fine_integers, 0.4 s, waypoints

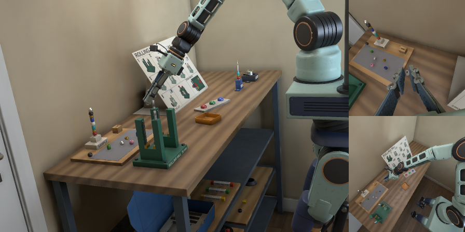R 623 46 119, 50 40 -77, 63 -78 0, 14. Base. Camera -129 1299 516, 44 -84 -31, -90 -43 -12
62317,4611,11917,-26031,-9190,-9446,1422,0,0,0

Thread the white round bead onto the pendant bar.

58556,-4710,14326,-27094,-7163,-9785,1057,0,-2,0
